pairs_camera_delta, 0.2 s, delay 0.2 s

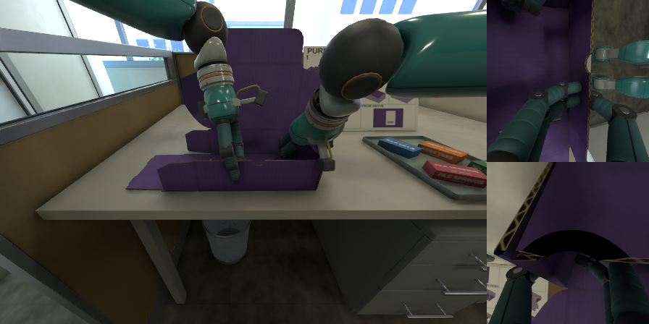R 136 -21 392, 7 36 93, -99 11 4, 20, tips 0 -17 144, 12 23 146, -12 17 145. L -15 11 320, 20 95 23, -5 24 -97, 0, tips 0 26 144, 12 12 139, -12 12 140. Base. Head 0 32. Camera 224, 0 -85 -53

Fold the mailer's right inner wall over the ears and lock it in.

R: position x=+4 y=+2 z=+0 rotation rx=+5.9 ry=-1.0 rz=+0.4 grip=-17 thumb thumb_x=+0 thumb_y=+13 thumb_z=-5 index index_x=+0 index_y=-15 index_z=-4 middle middle_x=+0 middle_y=-8 middle_z=-2 | L: position x=-1 y=+9 z=+2 rotation rx=-0.4 ry=-0.1 rz=+0.3 thumb thumb_x=+0 thumb_y=-20 thumb_z=-8 index index_x=+0 index_y=+7 index_z=-4 middle middle_x=+0 middle_y=+7 middle_z=-3 | base forward=+0 left=+0 turn_left=+0.0
